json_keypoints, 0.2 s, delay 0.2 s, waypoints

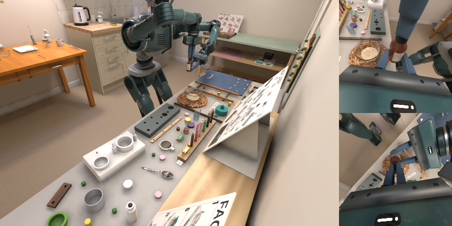R 319 -1 249, 0 0 -100, 52 85 0, 7. L 321 5 171, -22 -85 -48, -97 25 -2, 35. Base. Camera 832 -1008 605, -44 68 -59, 82 57 4
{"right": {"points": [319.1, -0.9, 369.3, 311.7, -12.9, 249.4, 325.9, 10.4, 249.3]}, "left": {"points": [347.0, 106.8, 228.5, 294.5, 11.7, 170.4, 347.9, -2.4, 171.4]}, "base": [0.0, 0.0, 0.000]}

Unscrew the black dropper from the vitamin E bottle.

{"right": {"points": [319.5, -1.8, 369.2, 317.4, -15.5, 249.2, 320.2, 10.8, 249.1]}, "left": {"points": [348.9, 107.9, 228.6, 312.3, 8.3, 171.5, 331.9, 3.0, 171.8]}, "base": [-0.2, -0.9, 0.000]}
